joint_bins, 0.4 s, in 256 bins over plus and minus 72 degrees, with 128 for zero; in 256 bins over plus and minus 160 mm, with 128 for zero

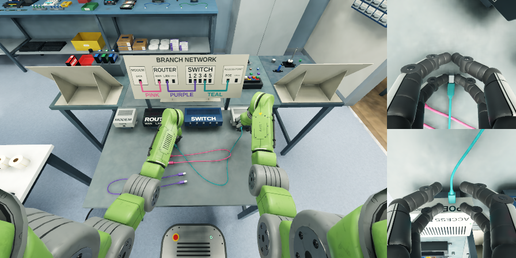R joints 9 9 44 51 147 109 46, 624 -275 83, 25 0 -97, 0 100 0, 25, tips 18 -21 147, 18 20 146, -18 21 147, -18 -21 147. L joints -14 6 38 54 135 109 -73, 574 119 19, 16 13 -98, 63 -78 0, 0, tips 18 7 147, 18 -8 147, -18 -11 147, -18 11 147. Torso joints 792. Base. Head 0 54. Camera 105 -1 780, 59 0 -81, 0 -100 0

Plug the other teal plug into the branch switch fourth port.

128 127 129 128 127 129 127 51 128 128 128 128 128 128 128 128 128 128 128 128 128 128 128 128 128 128 128 0 128 124 125 128 134 124 128 133 125 128 122 125 128 128 128 128 128 128
